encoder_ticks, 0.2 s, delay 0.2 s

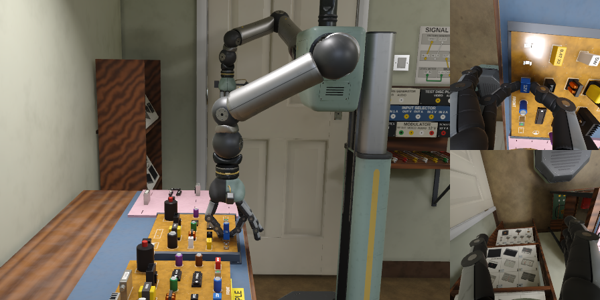R joints -18 119 15 128 -68 18 49, 390 -395 1023, 0 0 -100, 0 100 0, 126, tips 0 -75 145, 23 74 147, 0 74 147, -23 74 147. L joints 92 80 -120 102 -62 -5 -70, 395 499 806, -1 -1 -100, 100 0 -1, 11, tips 0 16 144, 23 -78 145, 0 -13 146, -23 -89 140. Torso joints 748. Base. Camera 410 1599 1237, -1 -98 -19, -100 0 1
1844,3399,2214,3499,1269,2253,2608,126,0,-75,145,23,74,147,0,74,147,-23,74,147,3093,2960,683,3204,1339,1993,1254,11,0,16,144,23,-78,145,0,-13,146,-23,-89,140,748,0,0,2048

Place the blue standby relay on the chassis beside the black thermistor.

1844,3399,2213,3499,1269,2253,2608,126,0,-75,145,23,74,147,0,74,147,-23,74,147,3091,2959,683,3203,1341,1993,1254,15,0,18,144,23,-78,145,0,-15,146,-23,-90,140,748,0,0,2048
